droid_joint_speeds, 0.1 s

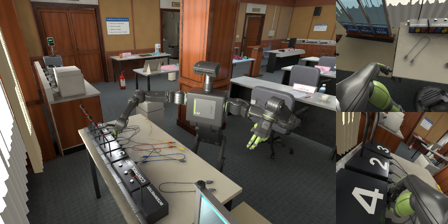R joints 99 68 -123 78 -113 98 -30, 389 -611 846, 5 -19 -98, -71 -70 10, 7, tips 13 36 124, 24 59 127, 4 58 126, -10 43 56, -22 42 51. L joints 72 77 -36 106 -78 102 -137, 376 345 1079, -33 -36 -87, -94 -1 35, 96, tips 15 12 123, 23 -106 124, 6 -106 125, -10 -40 66, -21 -39 60. Torso joints 363. Base. Camera 1397 328 1642, -83 -39 -40, -43 90 0

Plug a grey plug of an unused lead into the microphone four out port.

[-0.01, -0.04, 0.01, -0.06, 0.01, 0.00, -0.02, 1.00, 0.000, 0.000, 0.000, 0.000, 0.000, 0.000, 0.000, 0.000, 0.000, 0.000, 0.000, 0.000, 0.000, 0.000, 0.000, 0.00, 0.00, 0.00, 0.00, 0.00, 0.00, 0.00, 0.00, 0.000, 0.000, 0.000, 0.000, 0.000, 0.000, 0.000, 0.000, 0.000, 0.000, 0.000, 0.000, 0.000, 0.000, 0.000, 0.000, 0.000, 0.000, 0.00]
